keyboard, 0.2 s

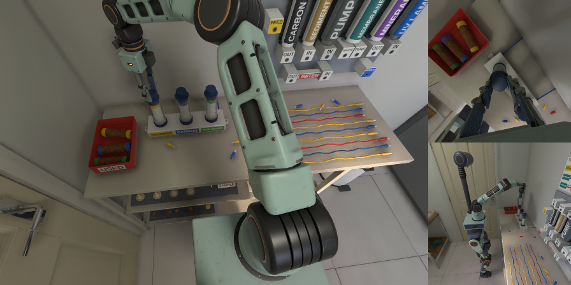R -240 521 566, 0 100 -1, 28 1 96, 39. Base. Head -8 57. Camera 743, 0 84 55, 100 0 0

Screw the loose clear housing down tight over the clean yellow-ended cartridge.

> e1 x39
